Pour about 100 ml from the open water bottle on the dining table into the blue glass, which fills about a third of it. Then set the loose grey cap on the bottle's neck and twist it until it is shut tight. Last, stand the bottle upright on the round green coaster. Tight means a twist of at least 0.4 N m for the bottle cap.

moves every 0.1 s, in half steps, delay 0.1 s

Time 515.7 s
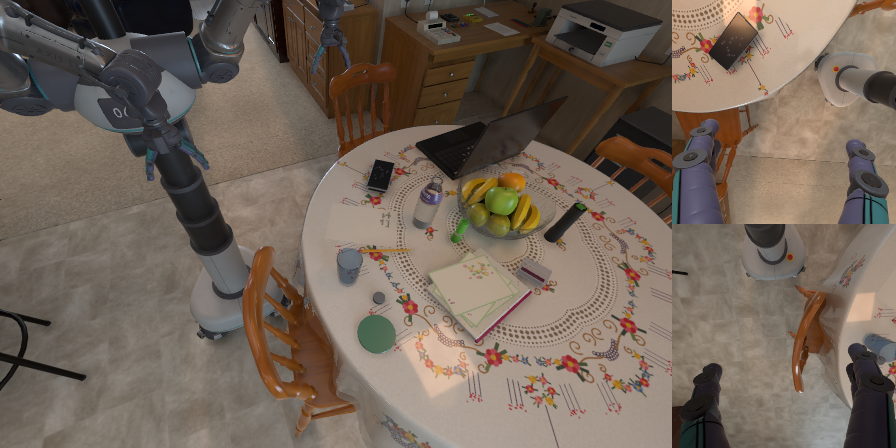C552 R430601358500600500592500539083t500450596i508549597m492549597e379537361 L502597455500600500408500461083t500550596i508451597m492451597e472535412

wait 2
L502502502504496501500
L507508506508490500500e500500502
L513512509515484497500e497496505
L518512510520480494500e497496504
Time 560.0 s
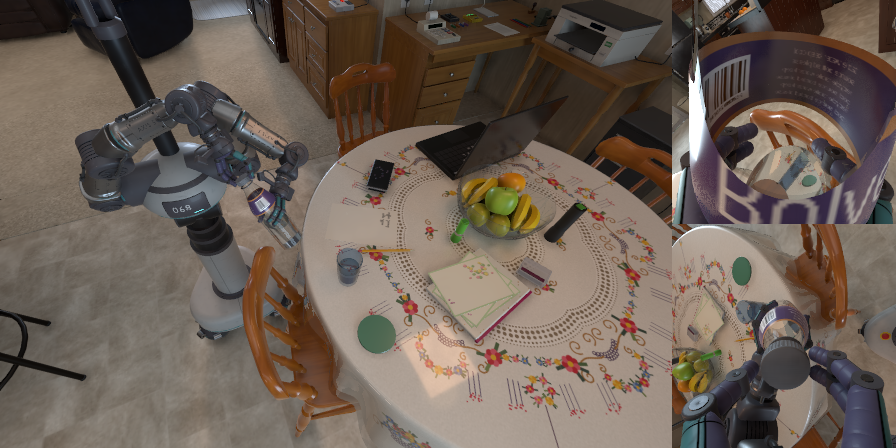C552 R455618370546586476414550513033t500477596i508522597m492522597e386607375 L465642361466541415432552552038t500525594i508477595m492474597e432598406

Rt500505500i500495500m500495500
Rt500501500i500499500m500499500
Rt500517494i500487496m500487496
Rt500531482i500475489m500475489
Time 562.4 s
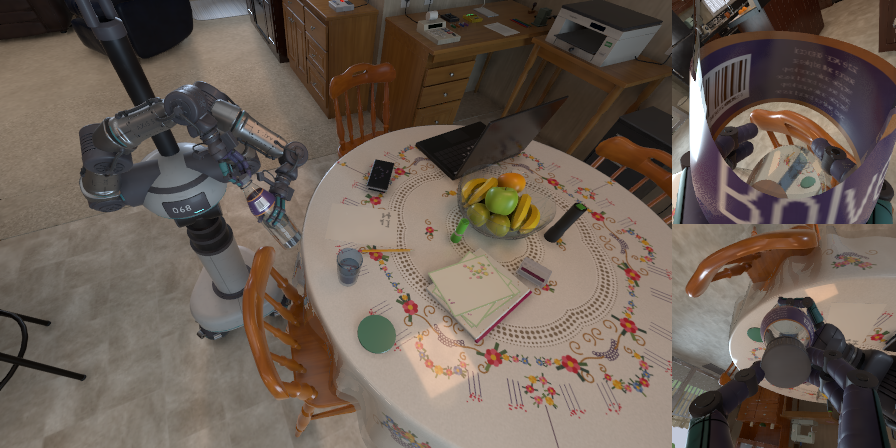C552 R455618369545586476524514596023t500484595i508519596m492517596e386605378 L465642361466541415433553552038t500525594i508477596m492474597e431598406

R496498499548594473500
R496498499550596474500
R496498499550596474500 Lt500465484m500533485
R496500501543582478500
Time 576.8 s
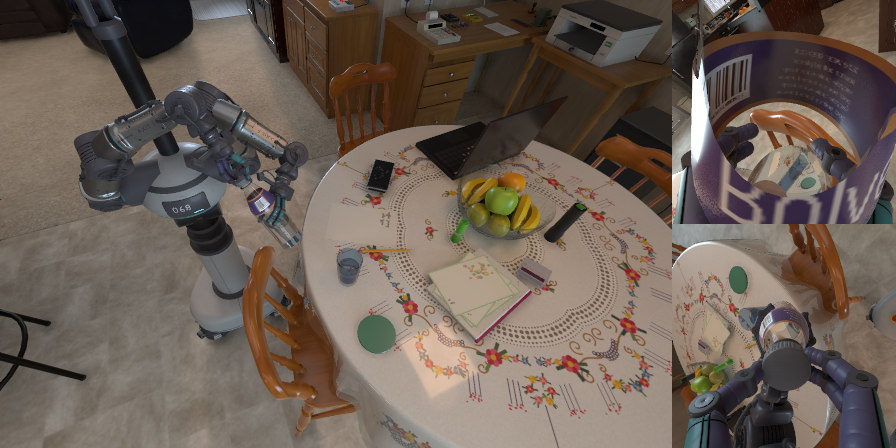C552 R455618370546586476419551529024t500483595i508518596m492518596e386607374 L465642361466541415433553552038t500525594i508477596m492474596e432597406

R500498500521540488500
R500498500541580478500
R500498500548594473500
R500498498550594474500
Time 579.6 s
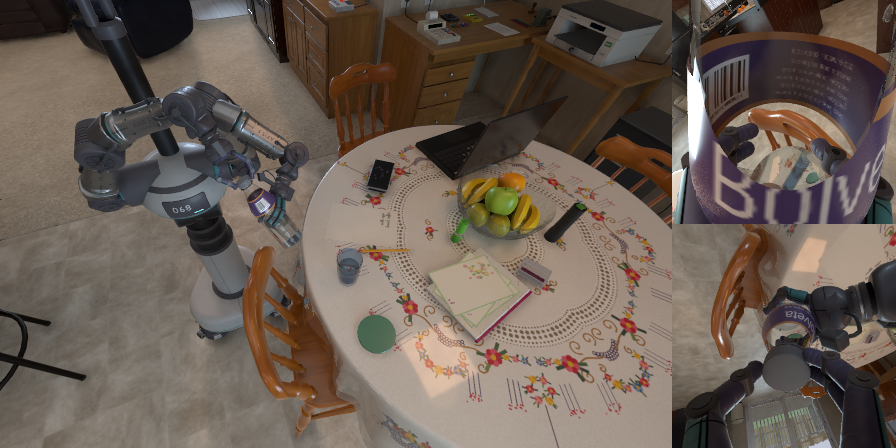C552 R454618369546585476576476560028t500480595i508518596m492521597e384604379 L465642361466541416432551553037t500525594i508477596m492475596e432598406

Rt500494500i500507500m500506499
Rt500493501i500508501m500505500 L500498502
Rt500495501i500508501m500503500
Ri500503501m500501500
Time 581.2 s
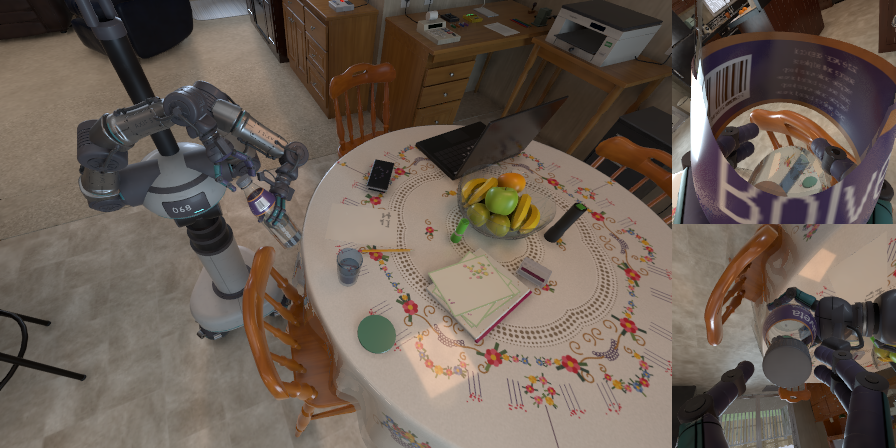C552 R455618369545586476563488577041t500474596i508526597m492526597e384604379 L465642361466541415433552552037t500525594i508478596m492474596e432598406

Rt500505500i500495500m500495500
Rt500505500i500495500m500495500
Rt500505500i500495500m500495500
Rt500505500i500497500m500495500
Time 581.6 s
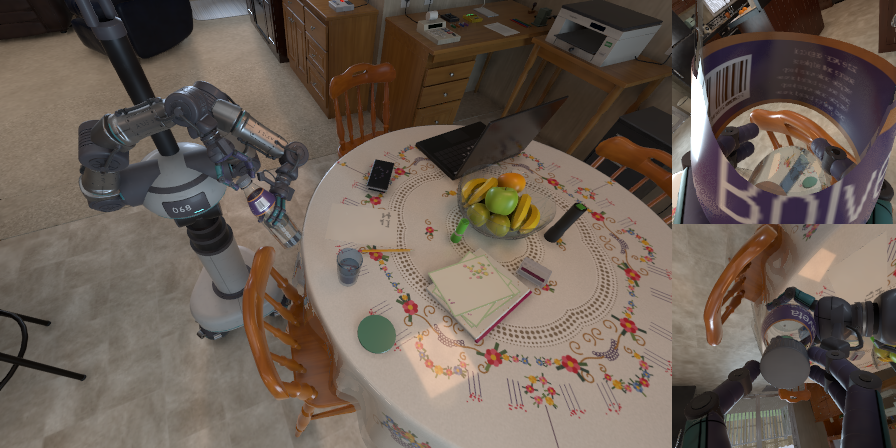C552 R455618369545586476563488577030t500479596i508521597m492520597e385604379 L465642361466541415432552552037t500525594i508478596m492475596e432598406

Rt500500499i500500499m500495500
Rt500516494i500487496m500488496
Rt500530482i500475489m500476489
Rt500533479i500473488m500474487
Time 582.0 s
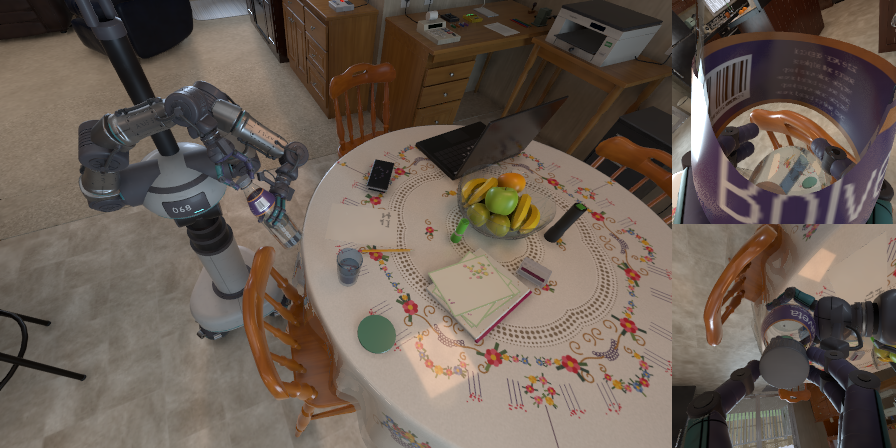C552 R455618369545586476563488577027t500480596i508520597m492518597e385604379 L465642361466541415433552552037t500525594i508478596m492475596e432598406

Rt500529483i500476490m500477489
hold
Rt500528484
hold
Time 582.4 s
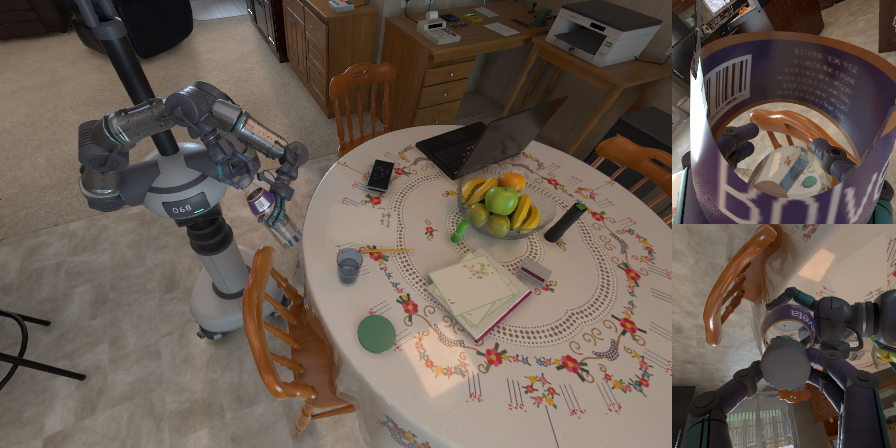C552 R455618369546586476563488577024t500483595i508519596m492517597e385604379 L465642361466541415433552552037t500525594i508478596m492474596e432598406

R498498500502506498500
R498498500521540488500
R498500502537570481500e496498501
R498500502528552485500t500531480i500473488m500473487
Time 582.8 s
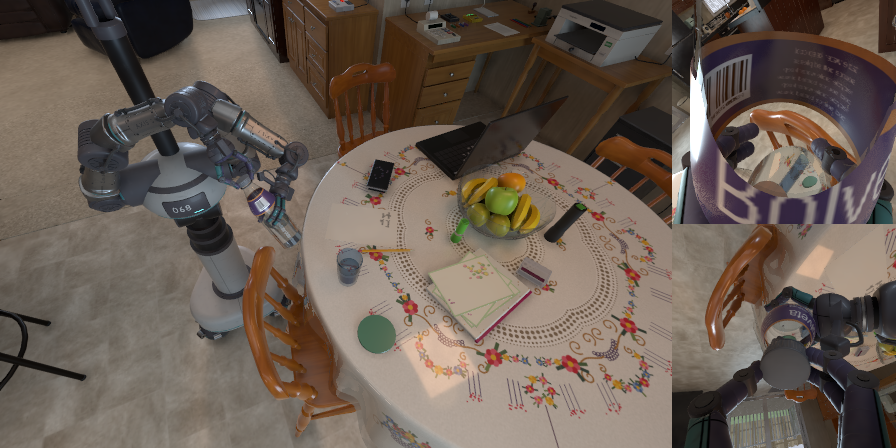C552 R455618369546586476571481567024t500483595i508519596m492517597e384604379 L465642361466541415433552552037t500525594i508478596m492475596e432598406

Rt500533476i500469485m500473486
R498498500t500535472i500467482m500471484
Rm500472484
R498498500502506500500t500534473
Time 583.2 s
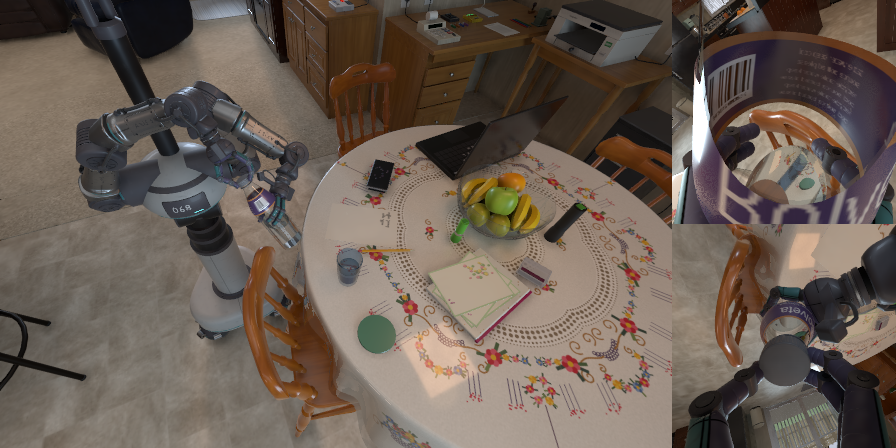C552 R455618369546585476582469548022t500484595i508519596m492515596e384604379 L465642361465541416433553553037t500525594i508478596m492475596e432597406

R498500502509516498500t500532475i500465480m500477487
R497500504513524495500
R497498504509518496500
Ri500464479m500481488
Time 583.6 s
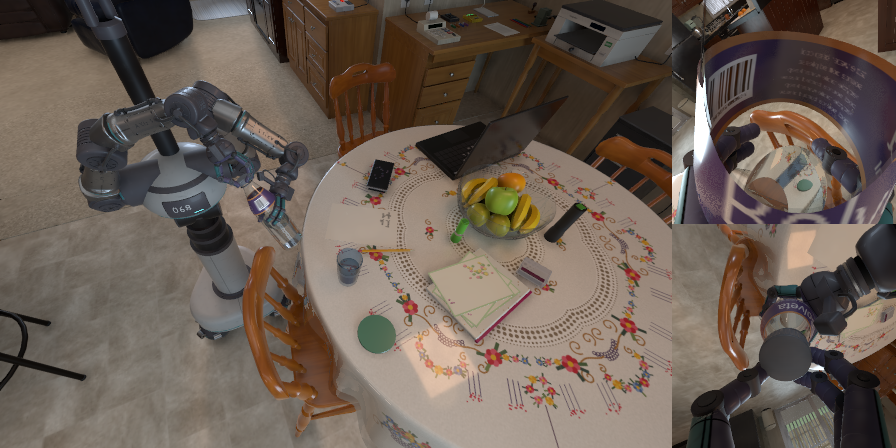C552 R455618369546586476586465537017t500486594i508520596m492509595e384604379 L465642361466540415433553552037t500525594i508479596m492475596e432597406

Rt500529476i500460475m500488494
Rt500521482i500467481m500491495 Li500527489m500533485
R497500504500500500500t500508499i500482490m500491497
Rt500505501m500489494
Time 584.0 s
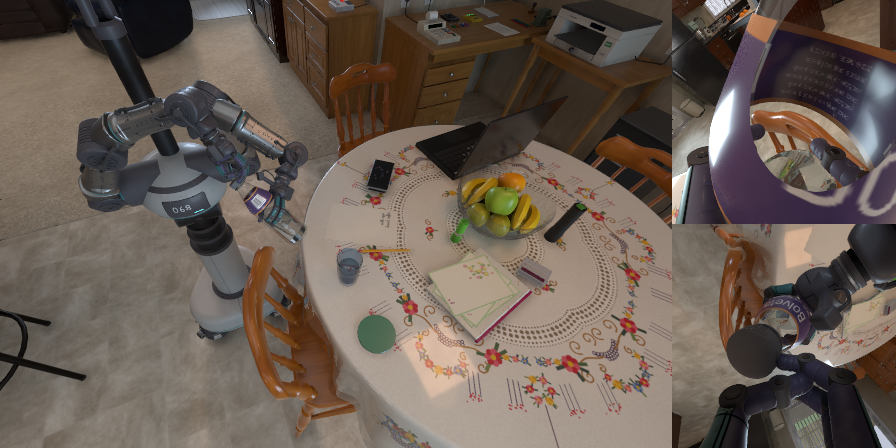C552 R455618369546586476587463534000t500511579i508500590m492495587e384604379 L465642361467540415434554551034t500524594i508482595m492476595e431597406

Rt500506498i500482489m500488493
R496498501t500502500i500486491m500493496
R496494501t500489508i500501500m500509505
R493488503t500469514i500521505m500530509
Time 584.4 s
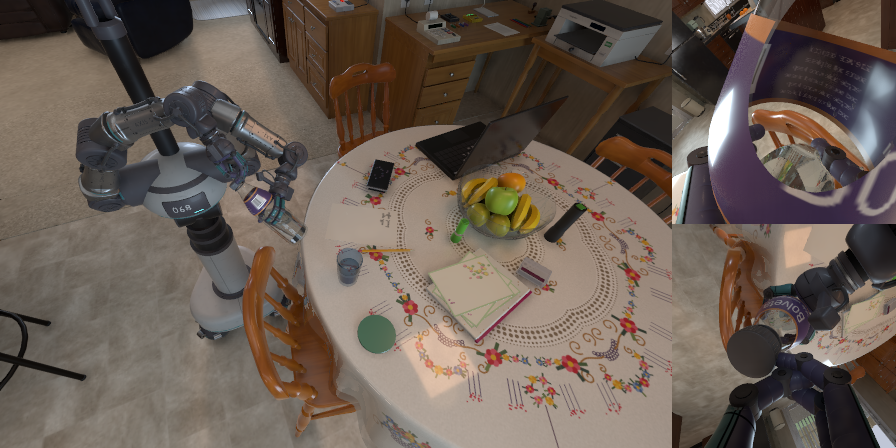C552 R455618369546585476587463533000t500513582i508500592m492491588e384604379 L465642361467540415434554551034t500524594i508482595m492477595e431598406

R491484502t500462513i500528504m500535508
R490480500t500465511i500527502
R490478498t500471504i500516500m500520501
R494482499t500478501i500506500
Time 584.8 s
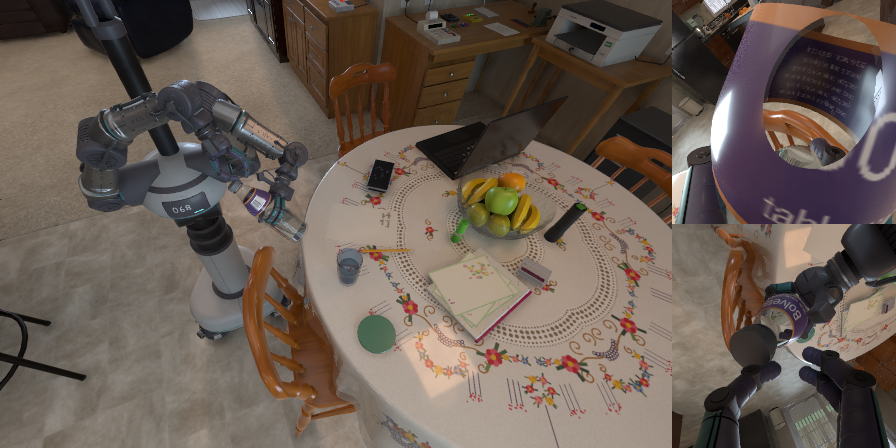C552 R453614369546585476587463533022t500488594i508522597m492520597e384604380 L465642361467541415433553552033t500524594i508482595m492478595e431598406

R498492500t500492500
Rt500499500
hold
hold
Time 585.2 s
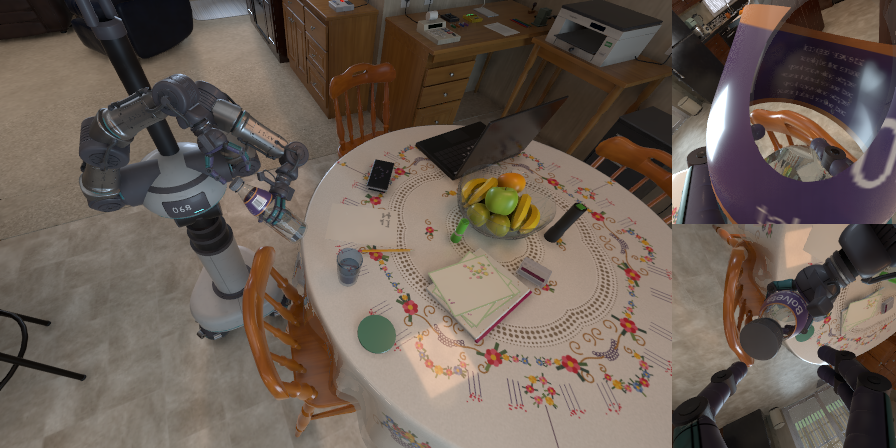C552 R452612369546586476587463534048t500469596i508528597m492528596e385604381 L465642361466540415433552552033t500524594i508482595m492478595e432597406

hold
R483490482t500501500 L521496478498496508500
R464482464 L547494452497492516500
R444482456 L562496435494488519500
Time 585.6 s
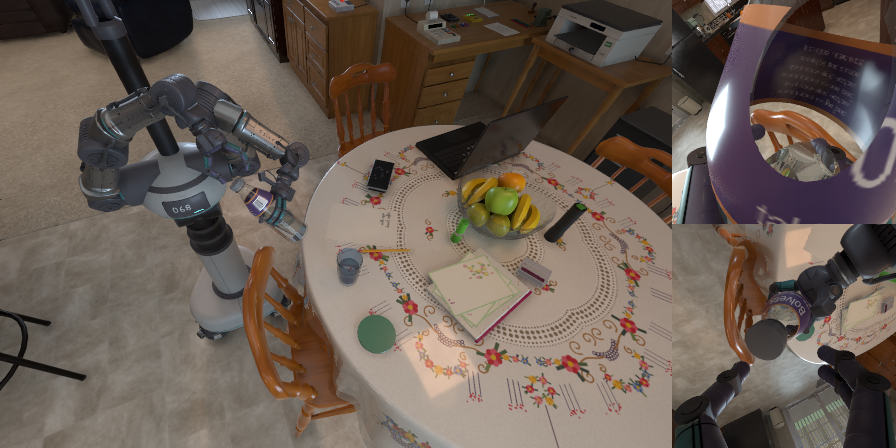C552 R451611367546586476587463534047t500470596i508528597m492529596e384603380 L467641359466539414431551551033t500524594i508482595m492478595e434598405

R425484458 L572496427492484521500
R414486462 L577496424491480525500
R412488463 L579498424491476525500
R409490465e416498471 L578502428491472525500
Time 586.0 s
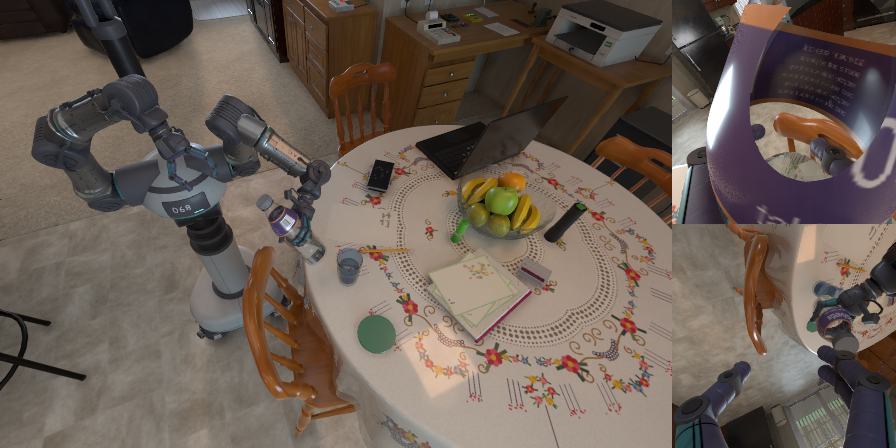C552 R436608358546585476587463534046t500471596i508528597m492529596e368598373 L482641343470529409418540540033t500524594i508482595m492478595e449602398

R409490465e420504471 L575504432491472525500
R411490465 L570506439491470523500
R415490466 L565510444492468521500
R432492474 L559512451492466519500
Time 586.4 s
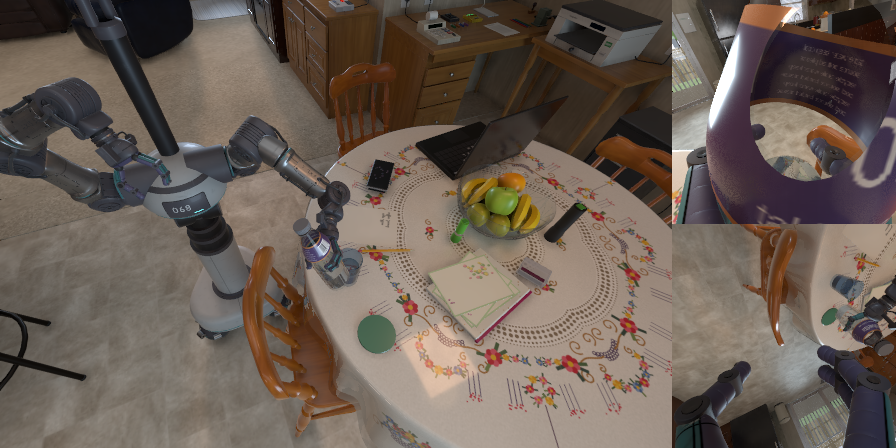C552 R416606350546585476587463534046t500471596i508528597m492529596e350599367 L499642328485519403405526519033t500524594i508482595m492478595e460611392

R453494482 L556514456492464517500
R475498491 L552516464495464515500
L547518469495464515500
R498498500 L540520474495464513500
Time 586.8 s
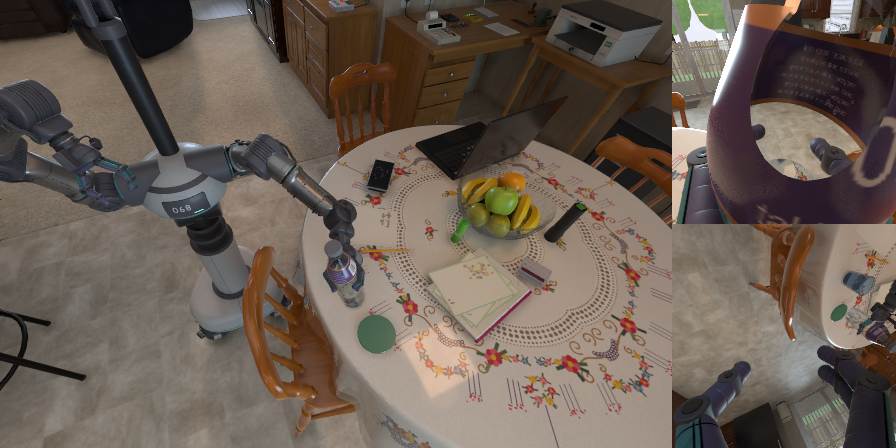C552 R405605346546586476587463534046t500471596i508528597m492529596e341600366 L512645318508513401401513493033t500524594i508482595m492478595e464619388

L537522477497464514500
L534522483498462512500
L531524486498462510500
L529526490498462510500e485532472
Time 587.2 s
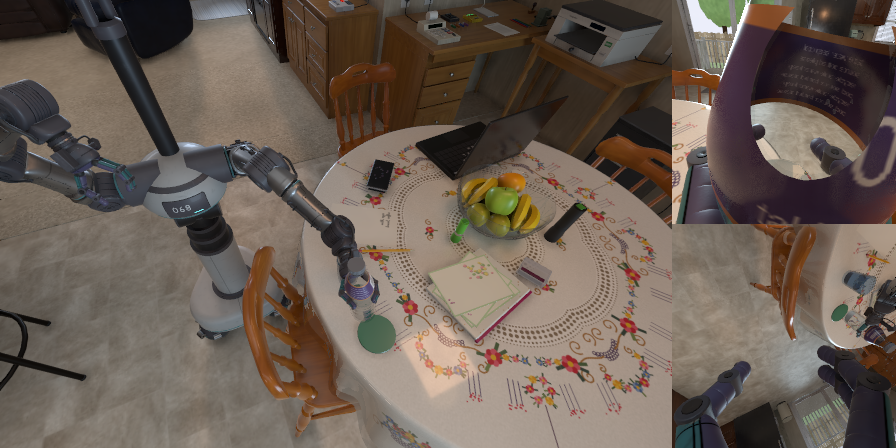C552 R405605346546586476587463534046t500471596i508528597m492529596e341600366 L521650313534512407406503466033t500524594i508482595m492478595e465624384

L526524491498462510500
L526524491498462508500
R500500502 L528524492500464508500
L528524492500464510500
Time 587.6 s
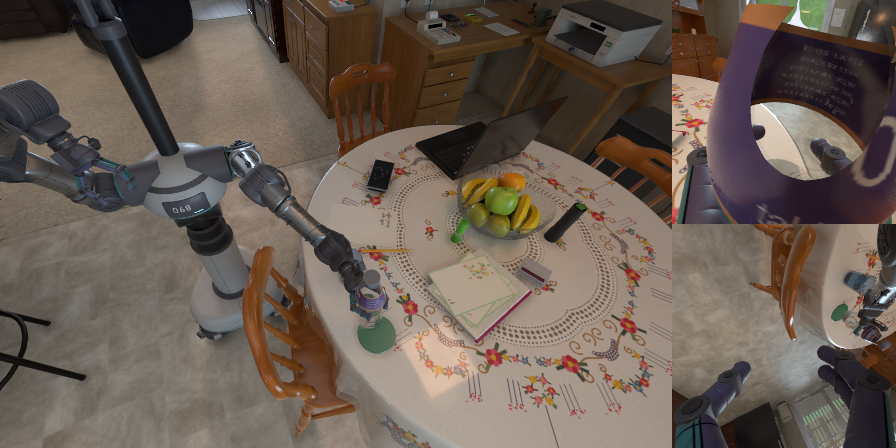C552 R405605346546586476587463534046t500471596i508528597m492529596e341600366 L528656311558514420420496441033t500524594i508482595m492478595e462632378

L526522491498464510500
L520518492498470508500
L512516492499478506500
L505510497
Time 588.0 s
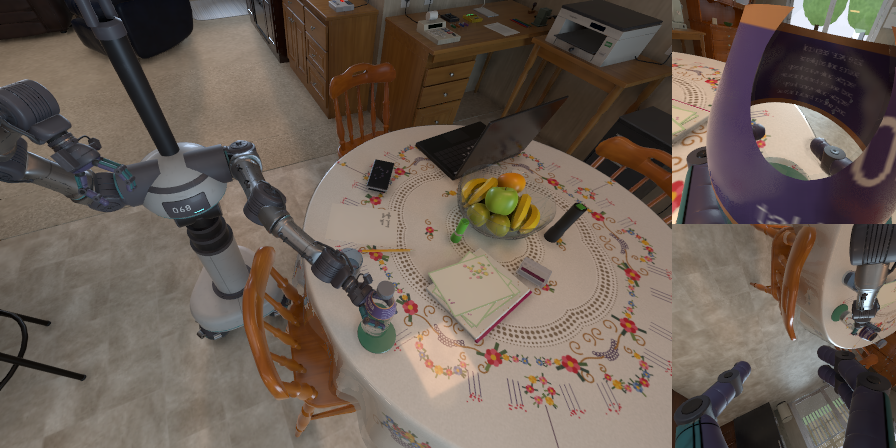C552 R405605346546586476587463534046t500471596i508528597m492529596e341600366 L534661309575518437438490422033t500524594i508482595m492478595e462646375

L500502500500496500500
hold
hold
hold
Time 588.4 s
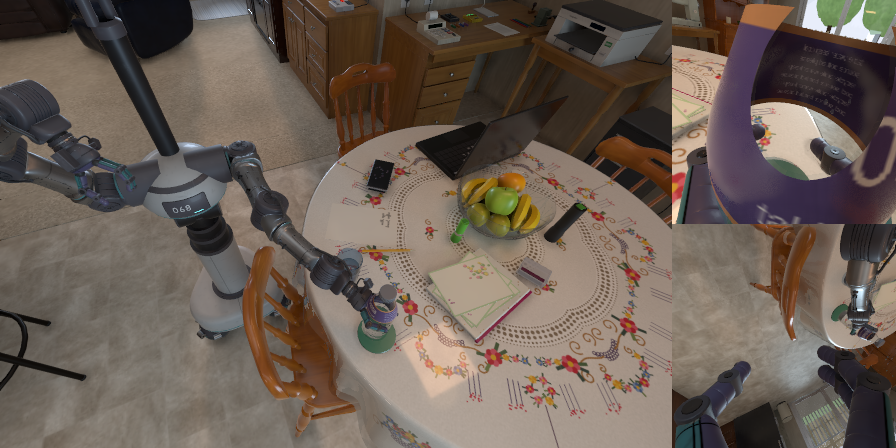C552 R405605346546586476587463534046t500471596i508528597m492529596e341600366 L534663309579519441442490419033t500524594i508482595m492478595e464650375

hold
hold
L502498502
Lm500528487
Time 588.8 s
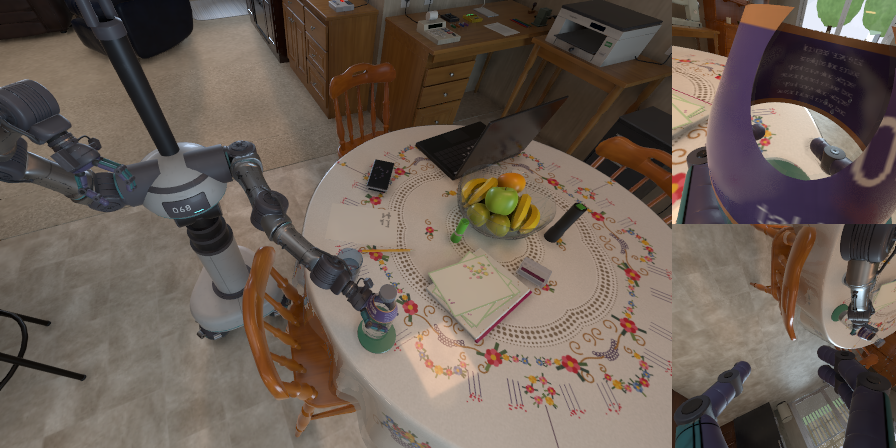C552 R405605346546586476587463534046t500471596i508528597m492529596e341600366 L535662309579519441442490419033t500524594i508482595m492478595e464650375

L500498500500500502500
hold
hold
L500512502
